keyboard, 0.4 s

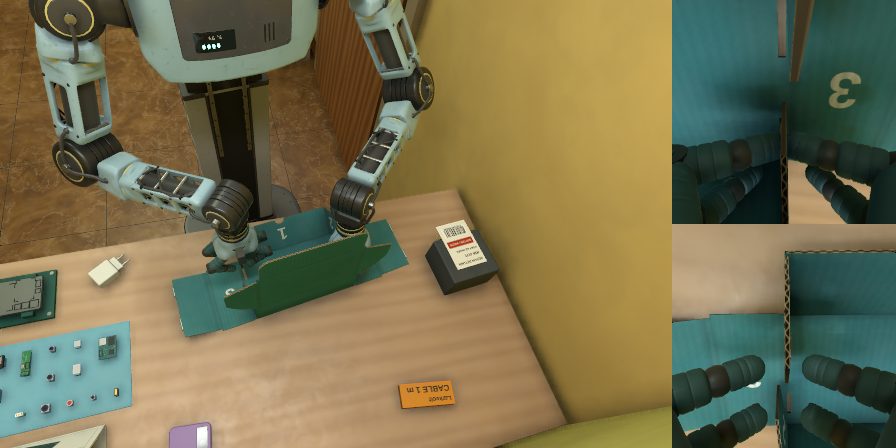R -115 850 398, 1 100 0, 93 0 38, 20, tips 19 -18 109, 19 18 109, -19 19 109, -19 -19 109. L 123 889 409, 8 97 -22, 93 0 37, 0, tips 19 6 108, 19 -6 108, -19 -24 129, -19 24 129. Base. Camera 915, 9 86 51, 99 -11 0

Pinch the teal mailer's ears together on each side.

R> a1 f15
